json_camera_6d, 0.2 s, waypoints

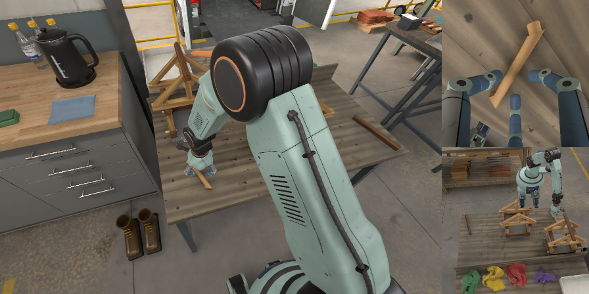R -80 91 805, -7 52 85, 82 -46 35, 43, tips 0 -30 146, 25 15 146, -25 15 146. Base. Head -17 53. Camera 1526, 0 -61 -80
{"arm": {"position": [-0.080, 0.091, 0.805], "rotation": [-0.571, -0.720, 0.394, 0.818, -0.458, 0.348], "gripper": 0.043, "thumb": [0.000, -0.030, 0.146], "index": [0.025, 0.015, 0.146], "middle": [-0.025, 0.015, 0.146]}, "base": [0.000, 0.000, 0.000], "head": [-0.300, 0.920]}

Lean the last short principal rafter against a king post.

{"arm": {"position": [-0.080, 0.100, 0.818], "rotation": [-0.571, -0.717, 0.400, 0.818, -0.455, 0.352], "gripper": 0.043, "thumb": [0.000, -0.030, 0.146], "index": [0.026, 0.015, 0.146], "middle": [-0.025, 0.015, 0.146]}, "base": [0.000, 0.000, 0.000], "head": [-0.299, 0.920]}
